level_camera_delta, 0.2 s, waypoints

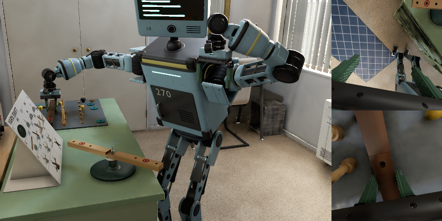R -665 610 1837, -1 100 0, -96 -1 -27, 35. L 178 275 1171, -1 100 0, -78 -1 62, 110. Base. Camera 643, 0 31 95, 100 -1 0

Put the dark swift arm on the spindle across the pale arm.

R500489500500500500488 L500500500 B500500500
